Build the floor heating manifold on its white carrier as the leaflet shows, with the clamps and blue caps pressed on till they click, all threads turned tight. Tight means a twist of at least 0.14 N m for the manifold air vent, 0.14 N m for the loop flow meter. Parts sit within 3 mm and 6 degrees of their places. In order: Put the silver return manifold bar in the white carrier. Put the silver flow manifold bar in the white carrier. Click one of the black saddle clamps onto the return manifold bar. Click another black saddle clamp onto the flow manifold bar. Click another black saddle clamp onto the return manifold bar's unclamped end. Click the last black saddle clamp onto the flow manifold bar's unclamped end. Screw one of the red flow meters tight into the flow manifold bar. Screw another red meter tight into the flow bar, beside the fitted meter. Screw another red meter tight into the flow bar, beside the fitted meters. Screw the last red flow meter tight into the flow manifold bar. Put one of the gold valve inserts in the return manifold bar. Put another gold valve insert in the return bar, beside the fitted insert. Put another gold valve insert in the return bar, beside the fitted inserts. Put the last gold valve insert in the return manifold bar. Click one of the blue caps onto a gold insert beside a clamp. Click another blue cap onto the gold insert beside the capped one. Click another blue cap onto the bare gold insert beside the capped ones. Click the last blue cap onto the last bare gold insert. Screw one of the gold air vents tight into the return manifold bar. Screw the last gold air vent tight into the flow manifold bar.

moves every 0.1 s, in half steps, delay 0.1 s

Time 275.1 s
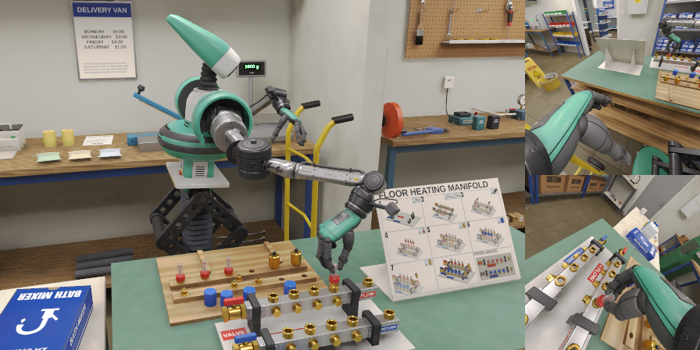C518 R543642515500600500407500464008t515534625i524558625m506555626r490542559l479541553e493590566 L523614715474584453415503553096t515512623i521394624m504394625r487393622l472396602e460617799

R500504500500458500500t500498500i500502500m500502500
R500502500500430500500t500498500i499503500m500503500
R499502498500408500500t500496500i500504500m500505500
R499500498500394500500t500496500i500506500m500510500r500498503l500500503e401548499
R497498499497390499500t500497499i500504500m500509499r500498504
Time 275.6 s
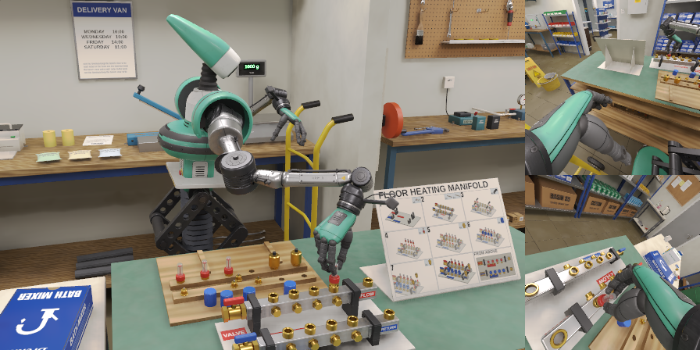C518 R543642515500600500440500420016t515531625i524562625m506560626r490543558l478541552e476603565 L523614715473584453415503553096t515512623i521394624m504394625r487393622l472396602e460618799

R497496499497388499500i499501500m500504500r500499502l500499502
R497498499500388500500r500500502l500500502e406524514
R500498500500390500500m500498500r500500502
R500500500499390498500l501500502
R500500500499388498500r500500502
